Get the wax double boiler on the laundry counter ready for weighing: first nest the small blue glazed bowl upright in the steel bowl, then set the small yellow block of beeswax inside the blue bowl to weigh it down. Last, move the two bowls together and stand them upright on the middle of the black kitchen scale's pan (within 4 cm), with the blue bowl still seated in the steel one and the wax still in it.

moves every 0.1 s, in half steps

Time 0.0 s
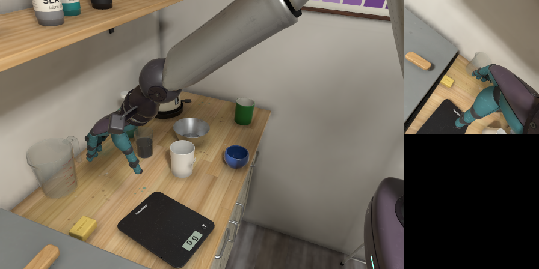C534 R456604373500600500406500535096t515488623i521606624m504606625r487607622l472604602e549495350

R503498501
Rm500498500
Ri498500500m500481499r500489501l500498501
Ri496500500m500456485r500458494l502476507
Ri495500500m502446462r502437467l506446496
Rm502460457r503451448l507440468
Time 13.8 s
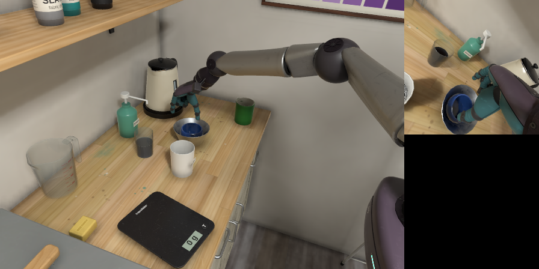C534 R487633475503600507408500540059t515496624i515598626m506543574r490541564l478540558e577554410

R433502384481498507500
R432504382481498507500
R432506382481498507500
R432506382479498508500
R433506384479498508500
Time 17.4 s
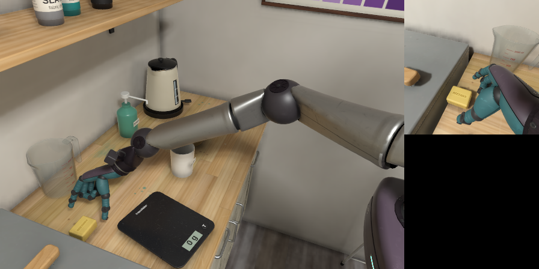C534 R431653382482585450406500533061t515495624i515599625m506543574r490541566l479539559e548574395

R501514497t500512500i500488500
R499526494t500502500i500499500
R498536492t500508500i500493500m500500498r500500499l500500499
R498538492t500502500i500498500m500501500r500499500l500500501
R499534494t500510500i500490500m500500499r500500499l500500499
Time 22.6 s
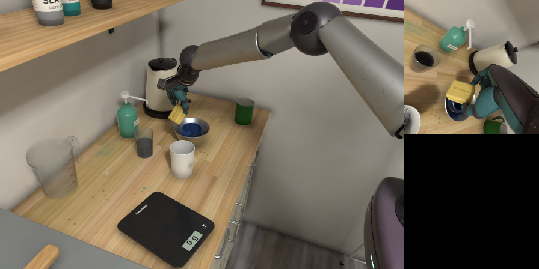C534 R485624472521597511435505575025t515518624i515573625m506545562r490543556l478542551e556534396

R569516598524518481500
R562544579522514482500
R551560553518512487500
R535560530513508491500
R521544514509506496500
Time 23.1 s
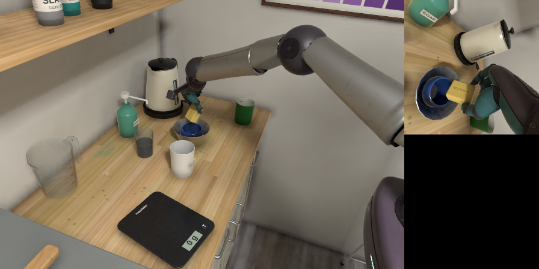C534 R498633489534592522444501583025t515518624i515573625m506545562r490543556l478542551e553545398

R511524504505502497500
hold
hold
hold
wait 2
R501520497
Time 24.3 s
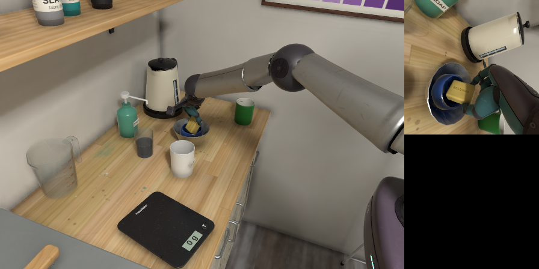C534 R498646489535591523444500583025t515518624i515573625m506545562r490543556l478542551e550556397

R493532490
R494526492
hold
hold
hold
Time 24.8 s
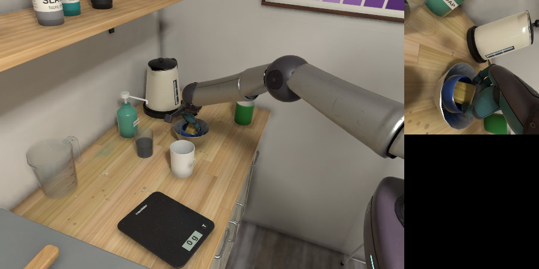C534 R496651488535591523444500583025t515518624i515573625m506545562r490543556l478542551e548561396

hold
R503498496t500508499i501493499
Rt500501500i500499500
R503498496t500498500i500502500
Rt500496500i500504500
Rt500495500i500505500
R503496496i500504500
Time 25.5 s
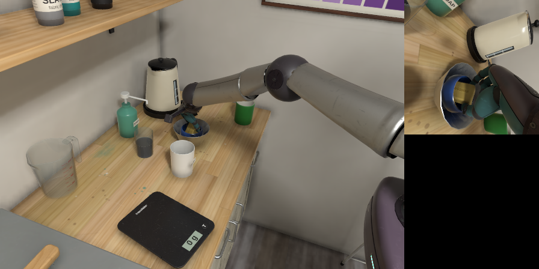C534 R496651488535591523444500583028t515517624i515575625m506545562r490543556l478542551e548560396

R503480496t500494500i500505500
R503462496t500494500
R504440498i500504500
R501430497t500501500i500501500m500499505r500498504l500498504
R501434497m500499506r500499503l500499503
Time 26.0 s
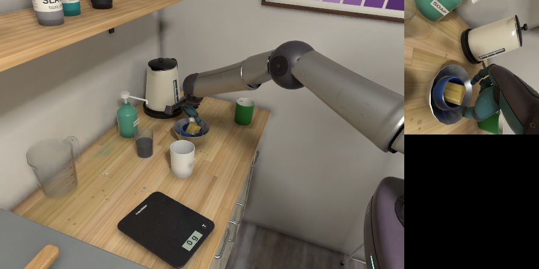C534 R496642488535591523444500583034t515512624i515580625m506544565r490542558l478541553e549553396

R501448497m500500506r500498506l501498506e511468504
R501468497t500501500m500500506r500499504l501500503
Rm500500506r500500504l500500503
Rr500500502l500500502
Rr500500502
Rr500500502
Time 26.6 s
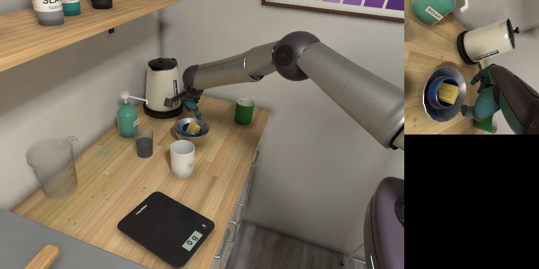C534 R496637488535591523444500583033t515513624i515580625m506544574r490541565l478540558e550548396

Rr500500502l500500501
Ri500501500m500500501
Rt500494501i501507501m500501511r500500503l501499501
Rt500485501i503517501m498514535r499501525l502496513
Rt500479499i505519500m498537546r497526551l499509538
Rt500481498i505516498m498557536r496552550l495541547
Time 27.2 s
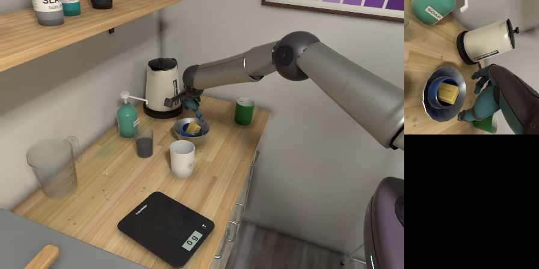C534 R496637488535591523444500583073t515496625i519600626m504568619r488552608l479540589e550548397

Ri503509498m500541515r498562526l491561529
Rm500524501r501534506l495550505
Rm500511499r501516498l499523494
Rr500508499l500511495
Rr500506499
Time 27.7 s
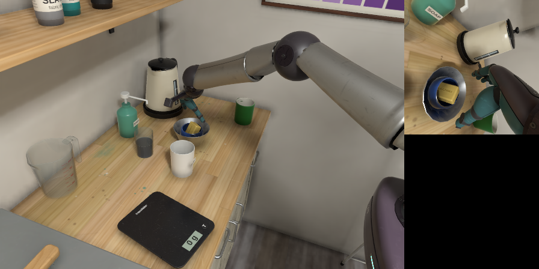C534 R496637488535591523444500583096t515488623i521605624m504606625r487606622l472602603e550548397

hold
R504498498499504503500t500514501i500490501m500490500r500491499l500495503
R508498498496516506500t500516501i500488501m500488500r500488500l500492504
R513498498495528512500t500514501i500488500m500488500r500489500
R516498496492538515500t500512500i500490500m500488500r500488500l501492503
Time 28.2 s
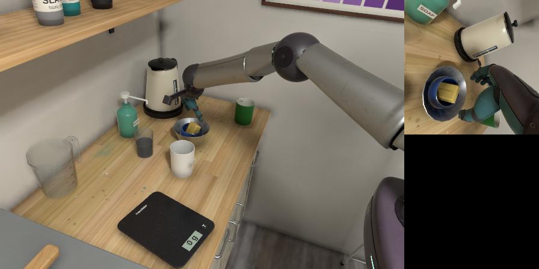C534 R497637488533593518453500588073t515504625i521591625m504593625r488594622l472596607e550549397

R516498496493542517500t500513500i500489500m500488500r500489500l501491503
R518498496491542518500t500512500i500489500m500488500r500489500l500482502
R518498496491542518500t500510500i500489500m500488500r500488500l500485501
R518498496491544518500t500509500i500488500m500488500r500488500l500489500
R518498496491544518500t500509500i500487500m500488500r500488500l500489500
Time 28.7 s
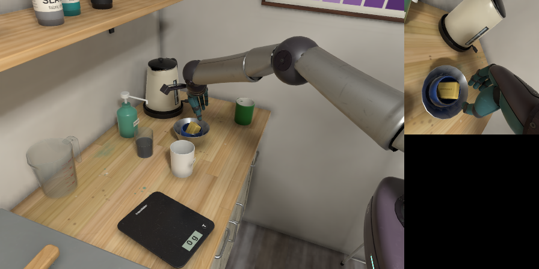C534 R500637487524597503482502598036t515521625i521572626m504573625r488574622l472575609e550551397

R518500496491544518500t500509500i500488500m500488500r500488500l500489500
R520498495491544518500t500509500i500494500m500495500r500494500l500495500
R520500495491544518500t500504500i500496500m500495500r500495500l500497500
R520500495491542518500t500501499i500497499m500499499l500498500
R520500495491542518500t501505498i500495499m500496499
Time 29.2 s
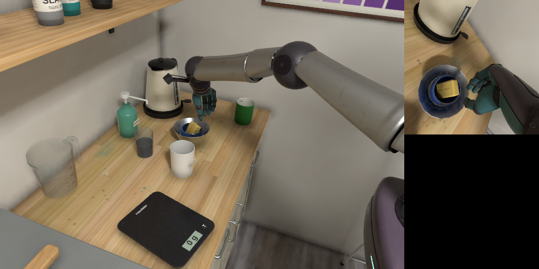C534 R504638486509599491513508599017t515530624i521562625m504563625r488564622l472565609e551554398

R520498495491542518500t500501500i500499500m500499500
R520498495491544518500i500501501
R520500495491544518500i500502500
R520500495491544518500
R521500494491544518500
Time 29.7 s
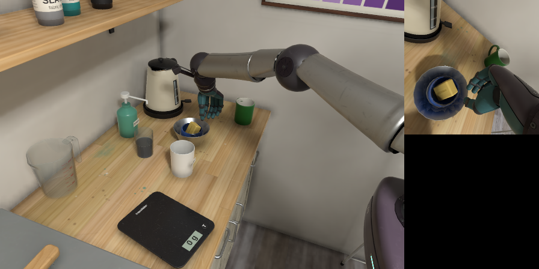C534 R507638485492598484542518589016t515531624i521562625m504562625r488563622l472565609e553556399

R521500492489544519500
R521500492489542519500
R521500492491542518500
R521500492491542518500
R521500492491544518500
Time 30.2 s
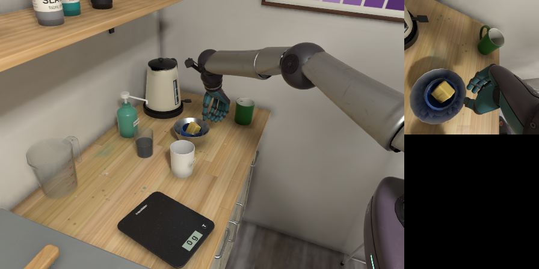C534 R510639484475595483562529573016t515531624i521562625m504562625r488563622l472565609e557555401

R520500490491544518500
R521500492491544518500
R520500490491542518500e529490514
R521500492491542518500
R521500492489544519500
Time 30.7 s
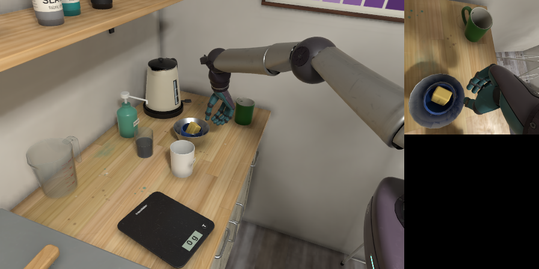C534 R513639483456589488578544545016t515531624i521562625m504562625r488563622l472565609e562553404

R518500491489544519500
R517502489491544518500
R513504491491542518500
R513508491491542518500
R510512493491542518500
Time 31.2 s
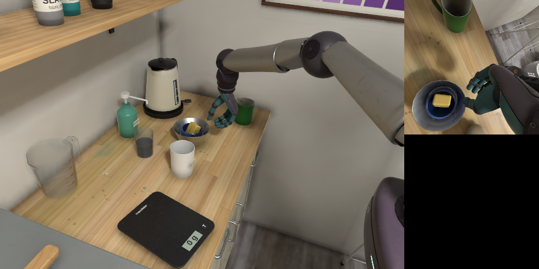C534 R515640482444583497581556519016t515531624i521562625m504562625r488563622l472565609e567550406

R508516494491544518500
R506516495491544518500
R505518493491542518500
R504516494492536515500
R502512495495528512500
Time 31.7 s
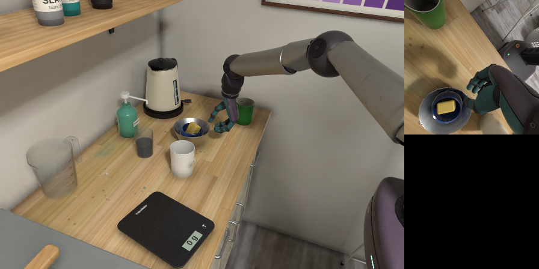C534 R516644482434575512574567489016t515531624i521562625m504562625r488563622l472565609e572550407

R500506496497516508500
hold
hold
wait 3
R503498496
R502498495
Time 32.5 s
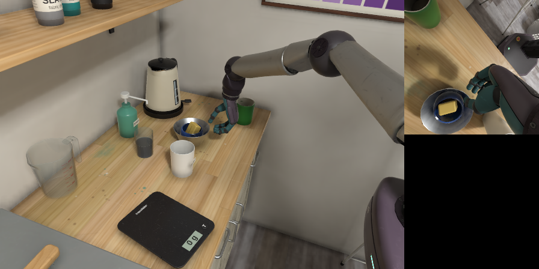C534 R516644482433573514571568485016t515531624i521562625m504562625r488563622l472565609e573550408

hold
hold
hold
R494514501
R487530502
R483544502
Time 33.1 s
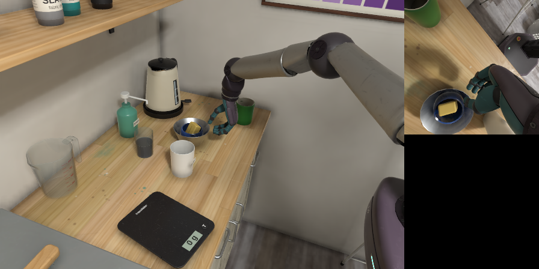C534 R515646482433573514571568485016t515531624i521562625m504562625r488563622l472565609e572552408

R481546503
R483540502500500500500
R487534502
R491522500
hold
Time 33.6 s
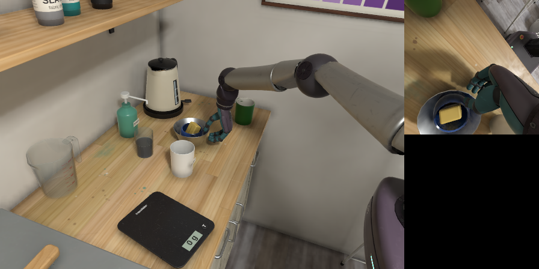C534 R512655483433573514571568484016t515531624i521562625m504562625r488563622l472565609e567563407

hold
hold
Rt500505500i500496500m500495500r500494500l500494500
hold
Rt500505500i500496500m500495500r500494500l501494500
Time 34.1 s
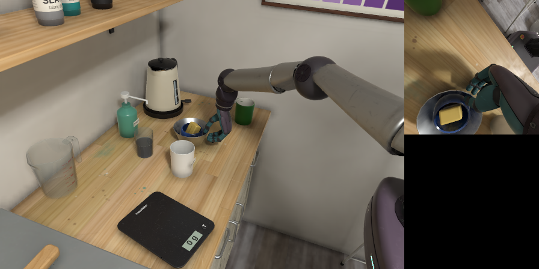C534 R511655483433573514571568485008t515535625i521559625m504558625r488558622l472560609e567564407

Rt500505500i500496500m500495500r500494500l501494500
Rt500500499i500496500m500495500r500494500l500494500
Rt500499500i500495500m500495500r500495499
R503494496i500495500m500496500
R504476498500498500500t501507498i500497499m500498499r500497500l500497500
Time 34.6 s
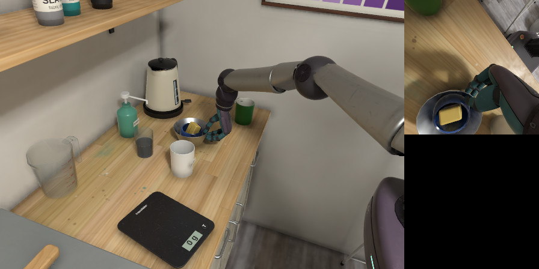C534 R511655483433573514571568484003t515534625i521552626m504552626r488551621l472553609e567564407

R502454499t502523492i499491496m501495497
R502426499500494500500t503530486i499487493m501492495
R501406497500492500500t503530485i499484492m501489494
R501386493501488502500t503533483i499481491m501487493e521420503
R498382483501484502500t504534481i499479489m501486492
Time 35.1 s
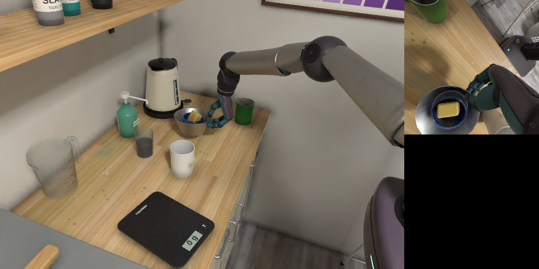C534 R511639482433574510573568488000t516540623i520553625m506553626r488549622l472550609e569553407

R496394460501482502500
R489414434501480502500t503534481
R485442407501480502500
R481466391501480502500
R482484384500480500500
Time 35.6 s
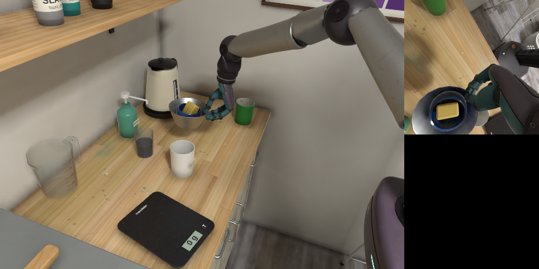C534 R508625466432573501573568499000t517540623i521552625m509553626r488549622l472550609e574530403

R481490382498482501500e513432471
R480492383498482501500m496486492
R480492383499482503500
R479492381501480502500i499481490m496485491
R481494380501480502500e497452468
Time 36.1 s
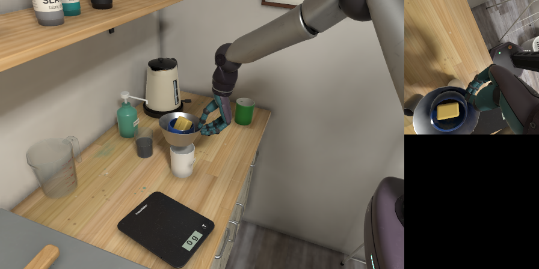C534 R504624441432573492573568509000t516540623i520553625m506553625r488549622l472550609e575517396

R481494380500480500500e496458469
R481494382498482501500t505534481i500479489m500488493
R480492383499482503500
R480494383499482503500
R480494383501482502500
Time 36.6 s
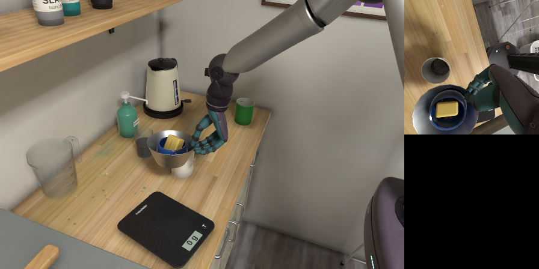C534 R499624417434573483571568518000t517540623i520553625m506552625r488549622l472550609e573508389

R480496383500480500500t503533481e481472467
R481504385500480500500e479482472
R482520388499480503500
R484546405499480503500
R487568424499480503500
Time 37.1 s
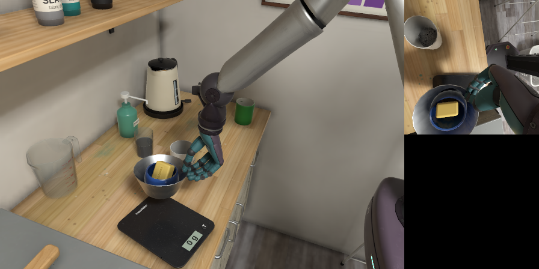C534 R495628393437573474568568528000t517540623i520553625m506552625r488549622l472550609e567504382

R492582453498482501500
R498580474498486501500
R501566488499490503500
R503548496t502533482e479536517
R502526499501496502500e490524512
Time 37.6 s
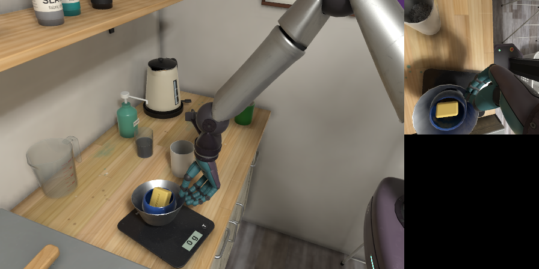C534 R494643388439573468565568534000t517540623i520553625m506552625r488549622l472550609e559513385

Re497512508
hold
hold
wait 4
R503498501
Rt501533482
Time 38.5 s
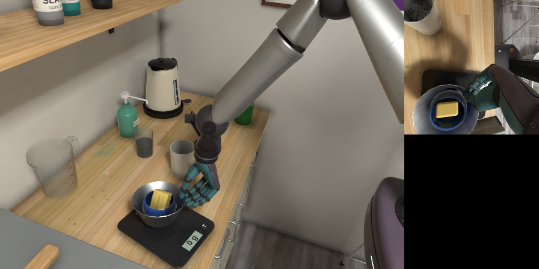C534 R494644389440573468565568534000t517540623i520553625m506552625r488549622l472550609e558515386

hold
hold
hold
R504510496
R504524491499500503500
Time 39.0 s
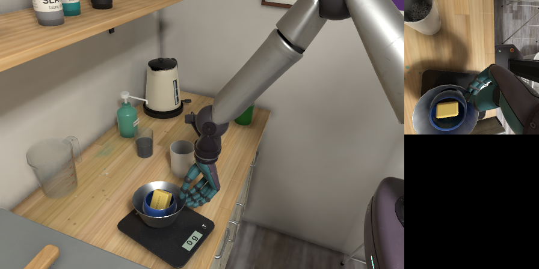C534 R494645389440573468565568534000t516540623i520553625m506552625r488549622l472550609e558515386

R506530490
R503526492
R504520496
R503516496
R504510498
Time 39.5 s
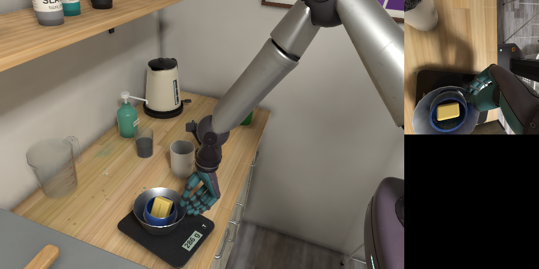C534 R495650387439573468564569534000t516540623i520553624m506552625r488549622l472550609e555518387

hold
hold
hold
R499506498500500500500t500518493i500489495m499494497
Rt501500500i500500501m500499500
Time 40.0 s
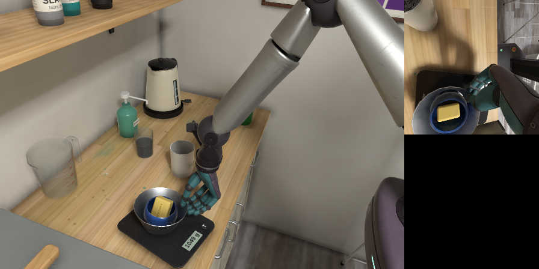C534 R495651388439573468564569534000t515539624i521552624m505552624r488549622l472550609e555518387

Rt500498500i500502500m501502500r500502500l500502500
Rt500498499i500505500m501505500r500505500l500505500
Rt500496499i500509500m500510501r500514501l500513500
Rt500496500m499508501r500511500l500511500
R504498498t499496501i500505501r500508500l500506500
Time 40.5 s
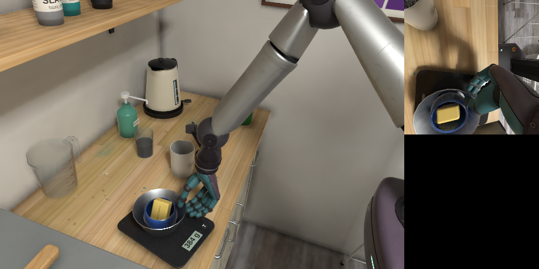C534 R495651387439573468564569534014t515532624i520561625m505561625r488561622l472562609e555519387

Rt500499500m499502500l500504500
R504488500m499501500
R512472505t500501500
R517452507e533468499
R518438509e540460496
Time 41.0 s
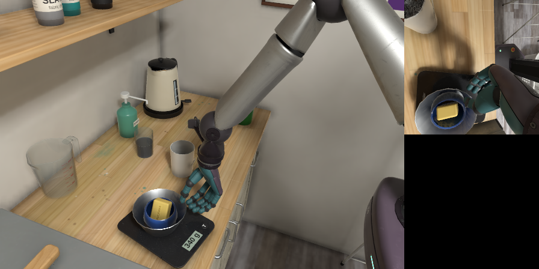C534 R496646388439573468564569534015t515531624i521562625m504562625r488563622l472565610e557516387

R514436506e539460494
R509442504e533464490
R504456500e523474493
R504474498
hold
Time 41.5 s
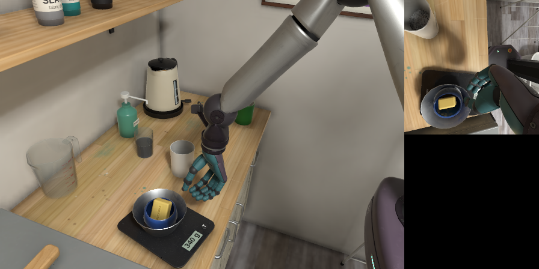C534 R498637389439573468564569534015t515532624i521562625m504562625r488563622l472565610e564509385

R502496499
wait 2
R500474500t500488500i500512500m500512500r500510499l501511500
R502450499t500476500i500524500m500522500r500524499l500522500
R502426499t500466500i500534500m500527501r500533500l500527497
R504418500t500468499i500529500m500530501r500527501l499526493
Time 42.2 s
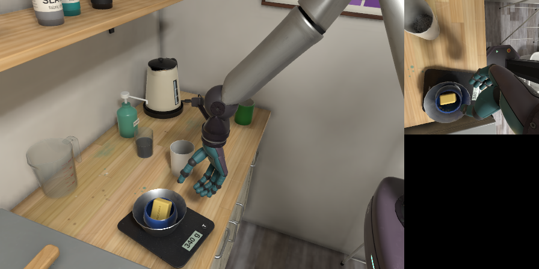C534 R498630389439573468564569534061t515509625i521586626m504583626r487587622l472587609e567505383

R500424500m500523499r500517500l501515494e537464480
R500438500t500491498i500509498r500510499l500509495e530472485
R502462499t500497499m500505499r500506499
hold
R502494499
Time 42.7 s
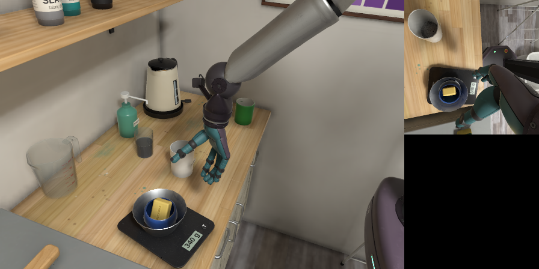C534 R498619389439573468564569534096t515488623i521606624m504606625r487606622l472601604e572499379

hold
hold
hold
hold
hold
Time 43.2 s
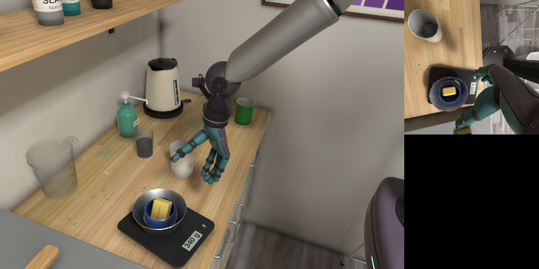C534 R498619389439573468564569534096t515488623i521606624m504606625r487607622l472601604e572499379

hold
hold
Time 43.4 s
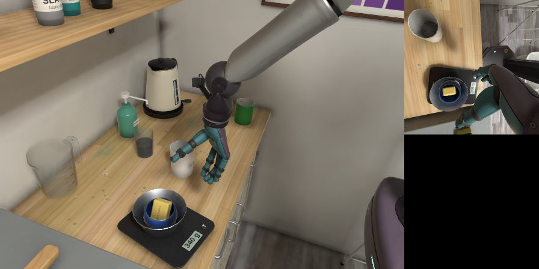C534 R498619389439573468564569534096t515488623i521606624m504606625r487607622l472601604e572499379

hold
hold
hold
hold
hold
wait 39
done
